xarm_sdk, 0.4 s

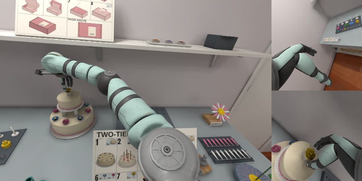R 661 -474 276, 2 0 -100, 50 -87 1, 47, tips 12 9 105, 20 69 106, 6 69 106. L 409 365 506, 0 0 -100, -100 0 0, 81, tips 13 10 103, 18 -89 104, 3 -90 105. Base. Head -66 27. Camera 79 -83 615, 32 -81 -48, -91 -41 8
right.set_servo_cartesian([660.6, -474.4, 276.3, 179.5, -1.1, 29.9])
right.set_gripper_position(496)
right.move_thumb(12.4, 9.5, 104.8)
right.move_index(20.4, 68.9, 105.8)
right.move_middle(5.7, 69.4, 105.6)
left.set_servo_cartesian([408.7, 365.1, 506.2, -179.9, 0.1, -90.0])
left.set_gripper_position(850)
left.move_thumb(12.7, 10.3, 103.3)
left.move_index(17.8, -89.1, 104.3)
left.move_middle(3.4, -89.5, 105.2)
base.move(0.0, 0.0, 0.0)
head.move(-65.9, 26.8)

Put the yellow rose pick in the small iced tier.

right.set_servo_cartesian([588.8, -501.3, 283.6, 176.8, -0.6, 38.3])
right.set_gripper_position(503)
right.move_thumb(12.6, 8.8, 104.7)
right.move_index(20.4, 69.1, 105.8)
right.move_middle(5.7, 69.5, 105.5)
left.set_servo_cartesian([407.4, 364.8, 506.7, -179.8, 0.2, -90.0])
head.move(-65.8, 26.8)
